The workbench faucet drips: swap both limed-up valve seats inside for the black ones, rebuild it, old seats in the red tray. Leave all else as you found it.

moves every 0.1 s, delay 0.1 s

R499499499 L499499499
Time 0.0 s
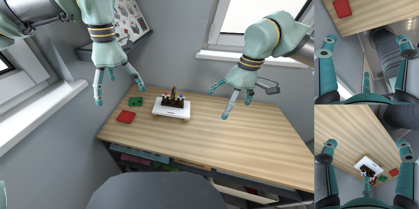C544 R572577333500600500400500498142t500418647i571541647m429541647e625537292 L469557330500600500600500502142t500582647i571459647m429459647e406515303

Lt500492500i493504500m507504500
L499499499500501500500t500488500i489506500m511506500
Lt500489500i490506500m510506500
Lt500492500i491505500m509505500
R499498498 Lt500494500i490506500m510506500
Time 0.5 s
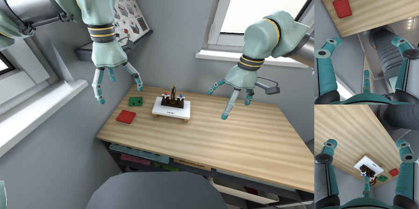C544 R572577333500600500400500498142t500418647i571541647m429541647e625537292 L469557330500600500600500501123t500570647i560465647m440465647e406515303

Lt500495500i490506500m510506500
Lt500494500i491505500m509505500
Lt500493500i490506500m510506500
Lt500492500i490506500m510506500
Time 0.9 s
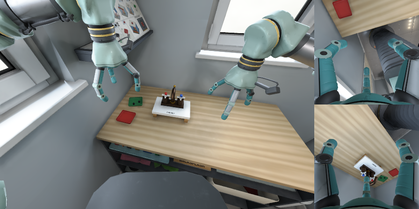C544 R571577333500600500400500498142t500418647i571541647m429541647e625537292 L469557330500600500600500501103t500563647i550471647m450471647e406515303

Lt500492500i490506500m510506500
L499499498t500492500i490506500m510506500
L499498497t500491500i490506500m510506500
Lt500492500i489506500m511506500
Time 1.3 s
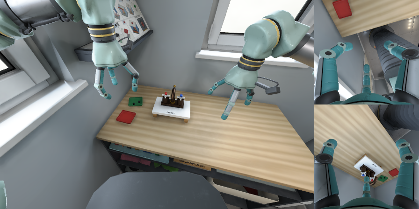C544 R571577333500600500400500498142t500418647i571541647m429541647e625537292 L469557330500600500600500501075t500552647i537479647m463479647e406515303

Lt500489500i489506500m511506500
Lt500488500i489506500m511506500
Lt500488500i490506500m510506500
L499499498t500487499i495503499m505503499
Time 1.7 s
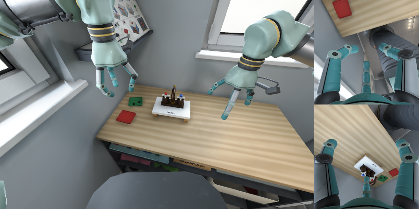C544 R572577333500600500400500498142t500418647i571541647m429541647e625537292 L469557330500600500600500501046t500538647i524486647m476486647e406515303

Lt500487499i496502499m504502499
Lt500493499
Lt500493497i487508495m513508495 B501495495
Lt500499500i499501500m501501500 B503484485
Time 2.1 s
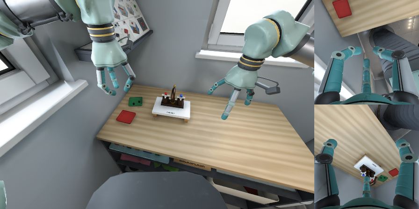C544 R572577333500600500400500498142t500418647i571541647m429541647e626537291 L469557330500600500600500501030t500525646i519489646m481489646e407515303

Lt500498501 B505471473
B506460462
Li499500500m501500500 B507450453
Lt500488494i483510491m517510491 B508443447
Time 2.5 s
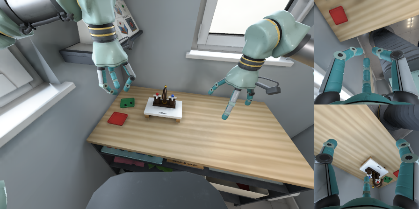C544 R573576333501600500400501498142t500418647i571541647m429541647e632537289 L470557330501600500600499501026t500523646i517490646m483490646e414515306

Lt500498500i501499500m499499500 B508440443
Li505497502m495497502 B508440442
Lt500505503 B507442444
R496497497 B507446449
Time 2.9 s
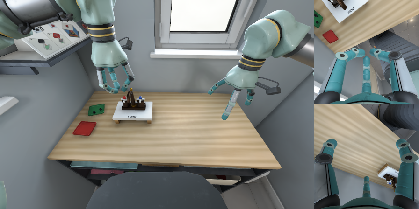C544 R571577333500600500400500498142t500418647i571541647m429541647e629537289 L469557329500600500600500501021t500520646i515491645m485491645e410515304

Li502499501m498499501 B506454456
B506464466
B504476477
B502488489
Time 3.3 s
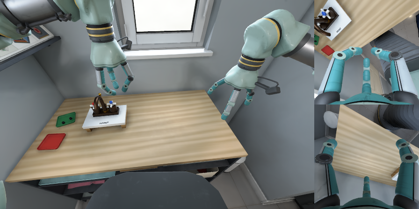C544 R570577333499600500400499498142t500418647i571541647m429541647e624537291 L468557329499600500600501501026t500521646i518490647m482490647e404515303

hold
hold
hold
hold
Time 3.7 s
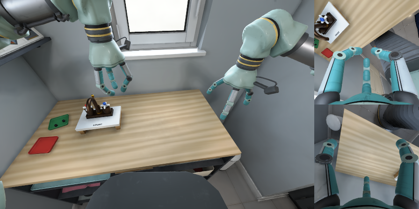C544 R570576333500600500400500498142t500418647i571541647m429541647e624537292 L468557330500600500600500501026t500521646i518490647m482490647e405515302

hold
hold
hold
hold
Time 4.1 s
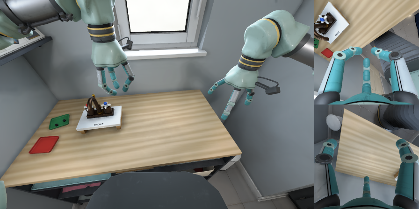C544 R571577333500600500400500498142t500418647i571541647m429541647e625537292 L469557330500600500600500501026t500521646i518490647m482490647e406515303

L496499498
hold
hold
hold
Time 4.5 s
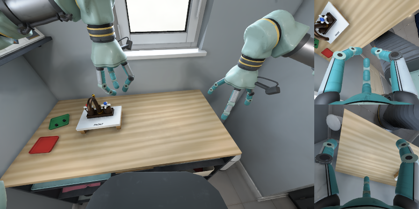C544 R572577333500600500400500498142t500418647i571541647m429541647e625537292 L469557330500600500600500501026t500521646i518490647m482490647e406515303

hold
L492502503500490500500
L482506508500478500500
L469512516500462500500
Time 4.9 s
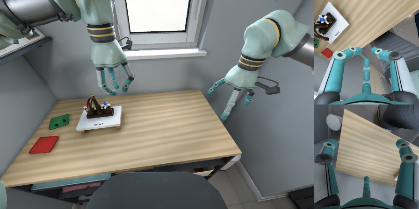C544 R571577333500600500400500498142t500418647i571541647m429541647e625537292 L468557330500600500600500505026t500521646i518490647m482490647e405516303

L458516523500449500500
L452519527499440500500
L448520529499435501500
L447521529499433501500
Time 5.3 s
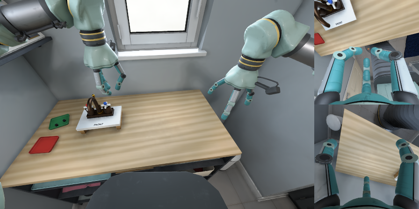C544 R572577333500600500400500498142t500418647i571541647m429541647e625537292 L457562337500600499585500553026t500521646i518490647m482490647e398521301

L447521529500432501500
L448521529500432501500
L448521530500432501500e486526498
L447521530500432501500
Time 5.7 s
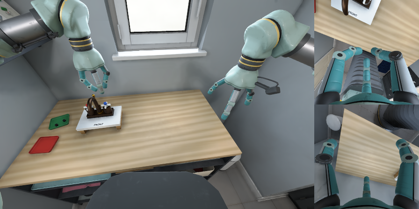C544 R572577333500600500400500498142t500418647i571541647m429541647e625537292 L441569346501600498530501595026t500521646i518490647m482490647e392528298

L447521530500432500500
L447521529500431500500
L447521529499432500500
L447521529499432500500
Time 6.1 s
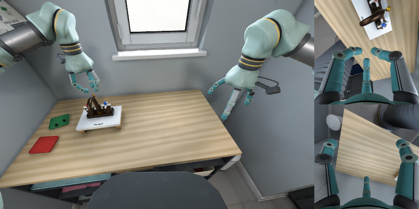C544 R572576333500600500400500498142t500418647i571541647m429541647e625537292 L425575356502600498460502591026t500521646i518490647m482490647e389535298

L448521529500432500500
L449521529500433500500
L451520528500435500500
L458517523500445500500
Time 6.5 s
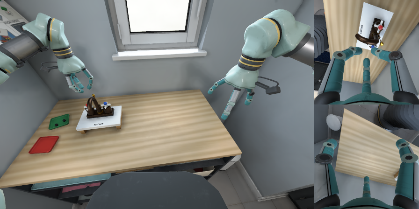C544 R572576333500600500400500498142t500418647i571541647m429541647e625537292 L411581364503600499414503551026t500521646i518490647m482490647e389539299

L467513517500457500500
L479508510500473500500
hold
hold
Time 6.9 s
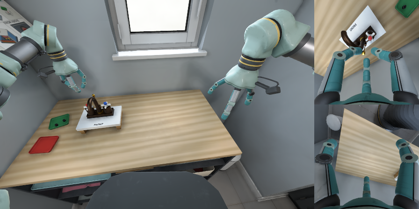C544 R572576333500600500400500498142t500418647i571541647m429541647e625537291 L399586371504600500400504500026t500521646i518490647m482490647e391543302

hold
hold
hold
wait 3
L502498498
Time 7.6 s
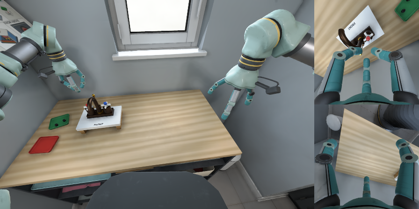C544 R572576333500600500400500498142t500418647i571541647m429541647e625537292 L399587371504600500400504497026t500521646i518490647m482490647e391543302

hold
hold
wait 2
L500509498
L500519498500499500500
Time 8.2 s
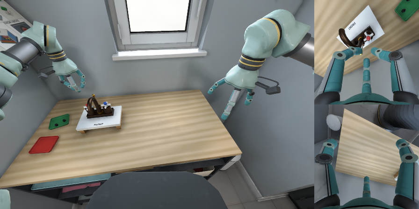C544 R572576333500600500400500498142t500418647i571541647m429541647e625537292 L399586371504600500400504497026t500521646i518490647m482490647e391543302

L500532498
L500539499
L500544499
L500545499
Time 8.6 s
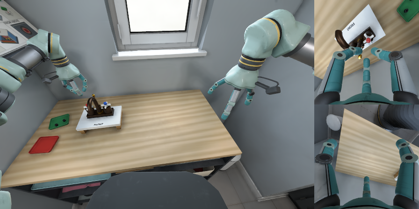C544 R572576333500600500400500498142t500418647i571541647m429541647e625537292 L399596371504600500400504496026t500521646i518490647m482490647e390550301

L500540499
L499533499
L500521498
L500511498
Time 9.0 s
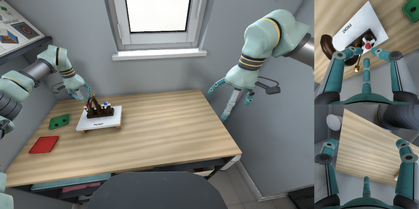C544 R572576333500600500400500498142t500418647i571541647m429541647e625537292 L399607372504600500400504496026t500521646i518490647m482490647e390555301

hold
hold
hold
hold
hold
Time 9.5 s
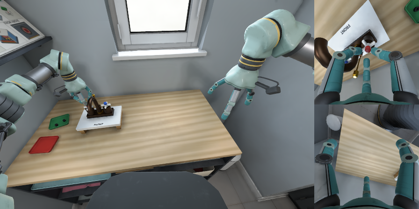C544 R572576333500600500400500498142t500418647i571541647m429541647e625537292 L399610372504600500400504496026t500521646i518490647m482490647e389557301

L499506499e505508503
L499513500
L499519500
L499519500t500496500i496502500m504502500
L500513499t500495500
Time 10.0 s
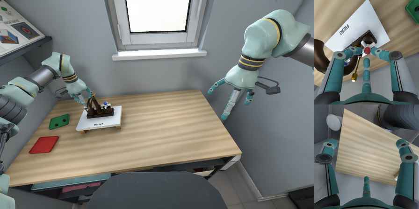C544 R572576333500600500400500498142t500418647i571541647m429541647e625537292 L398614372504600500400504496026t500521646i518490647m482490647e390560301

L500507499501501500500t500495500i495503500m505503500
Lt500495500i495503500m505503500
L500500498501502500500t500495498i494504497m506504497
Lt500486492i482511488m518510488
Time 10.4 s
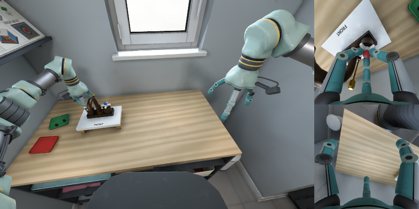C544 R572577333500600500400500498142t500418647i571541647m429541647e625537292 L398617372504600501400504497015t500515647i514492647m487492647e390562301

L501500498500502500500t500478487i473516479m527516479
Lt500484491i479512485m520512486
L501497498500502500500m520511487
L501492498i479513485m520511486
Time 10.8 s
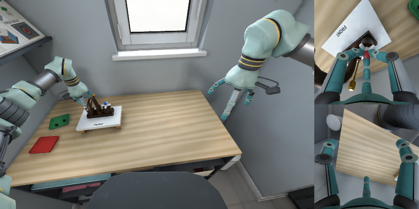C544 R572577333500600500400500498142t500418647i571541647m429541647e625537292 L398617372504600501400504499012t500514645i512493646m488494646e390562301

L501485498m521511486
L501479499t500483490i478514484m522512484
L500475499t500480488i475515481m525513481
L500479498t500482490i477515483m523512484
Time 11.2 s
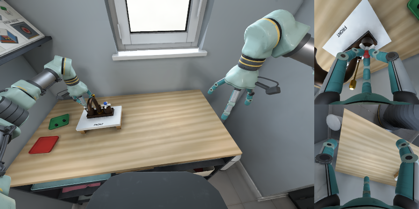C544 R572577333500600500400500498142t500418647i571541647m429541647e626537291 L398614372504600501400504500011t500513645i512493646m489494645e390559300

L500490497t500485492i479513486m520510488
hold
hold
hold
